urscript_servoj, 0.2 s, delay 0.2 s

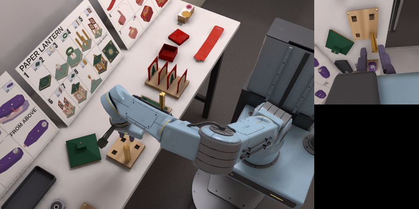R joints 9 51 -77 105 29 83 45, 327 -401 1001, 0 0 -100, -13 99 0, 25. Torso joints 520. Camera 749 -24 1989, -49 -29 -82, -51 86 0
servoj([0.1638, 0.8900, -1.3428, 1.8373, 0.5106, 1.4540, 0.7908])
rq_move(166)
set_torso([0.520])

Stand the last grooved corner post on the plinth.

servoj([0.1217, 0.9417, -1.3713, 1.8355, 0.5528, 1.4970, 0.8952])
